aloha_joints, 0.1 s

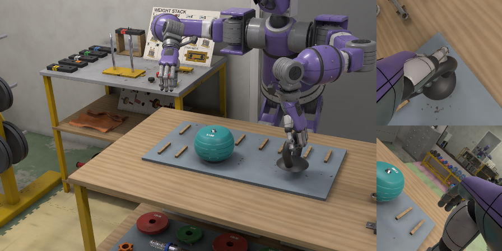R joints 125 88 -81 131 -105 56 -149, 477 -269 203, 21 7 -97, 93 30 22, 80, tips 15 -1 124, 21 94 125, 4 95 125, -12 95 121. L joints 129 34 -95 73 92 -95 125, 607 169 135, -3 -53 -85, -5 -85 53, 0, tips 64 -96 80, 23 -83 106, 5 -85 111, -14 -80 107. Torso joints 365. Base. Camera 1889 553 831, -79 -43 -43, -46 89 -4
[2.252, 0.595, -1.650, 1.281, 1.607, -1.652, 2.188, 0.00, 0.064, -0.096, 0.080, 0.023, -0.083, 0.106, 0.005, -0.085, 0.111, -0.014, -0.080, 0.107, 2.183, 1.530, -1.405, 2.279, -1.830, 0.969, -2.594, 0.84, 0.015, -0.001, 0.124, 0.021, 0.094, 0.125, 0.004, 0.095, 0.125, -0.012, 0.095, 0.121, 0.365, 0.000, 0.000, 0.000]

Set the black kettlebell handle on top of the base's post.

[2.292, 0.504, -1.620, 1.266, 1.622, -1.717, 2.166, 0.00, 0.064, -0.096, 0.080, 0.023, -0.078, 0.104, 0.005, -0.085, 0.111, -0.013, -0.076, 0.105, 2.181, 1.533, -1.405, 2.275, -1.819, 0.961, -2.608, 0.84, 0.015, -0.001, 0.124, 0.021, 0.094, 0.125, 0.004, 0.095, 0.125, -0.012, 0.095, 0.121, 0.365, 0.000, 0.000, 0.000]
